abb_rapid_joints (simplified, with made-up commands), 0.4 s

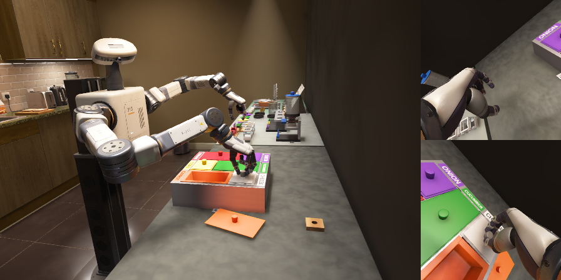R joints 75 43 -70 101 57 -72 42, 616 -153 905, 0 0 -100, 96 26 0, 12, tips 15 32 124, 23 58 125, 6 60 125, -10 43 56, -22 42 51. L joints 132 76 -123 116 78 -64 41, 521 359 993, 0 0 -100, -100 1 0, 29, tips 11 -14 124, 21 -72 125, 6 -44 74, -9 -40 66, -22 -39 60. Torso joints 605. Base. Camera 760 -1043 1282, -26 92 -27, 96 26 -6
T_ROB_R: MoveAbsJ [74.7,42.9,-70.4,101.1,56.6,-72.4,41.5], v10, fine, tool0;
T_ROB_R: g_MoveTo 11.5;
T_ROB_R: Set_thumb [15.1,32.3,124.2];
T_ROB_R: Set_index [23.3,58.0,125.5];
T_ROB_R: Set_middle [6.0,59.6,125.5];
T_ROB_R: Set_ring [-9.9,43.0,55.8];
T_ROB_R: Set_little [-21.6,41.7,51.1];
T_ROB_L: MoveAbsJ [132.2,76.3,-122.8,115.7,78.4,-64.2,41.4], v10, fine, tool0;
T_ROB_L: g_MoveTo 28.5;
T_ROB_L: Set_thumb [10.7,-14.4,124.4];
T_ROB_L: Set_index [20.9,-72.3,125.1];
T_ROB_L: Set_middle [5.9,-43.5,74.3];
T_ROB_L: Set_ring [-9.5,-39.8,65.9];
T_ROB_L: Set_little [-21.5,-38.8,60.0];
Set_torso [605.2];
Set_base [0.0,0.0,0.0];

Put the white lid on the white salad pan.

T_ROB_R: MoveAbsJ [74.3,42.9,-70.5,101.0,56.3,-72.1,41.6], v10, fine, tool0;
T_ROB_R: g_MoveTo 0.0;
T_ROB_R: Set_thumb [15.2,39.4,122.1];
T_ROB_R: Set_index [23.3,54.0,123.5];
T_ROB_R: Set_middle [6.0,55.5,123.5];
T_ROB_R: Set_ring [-10.0,43.3,55.6];
T_ROB_R: Set_little [-21.0,41.2,51.5];
T_ROB_L: g_MoveTo 28.8;
T_ROB_L: Set_thumb [10.6,-14.5,124.3];
T_ROB_L: Set_index [20.6,-72.9,124.7];
T_ROB_L: Set_middle [5.8,-43.5,74.4];
T_ROB_L: Set_little [-21.4,-38.8,60.1];
Set_base [0.0,0.1,0.0];
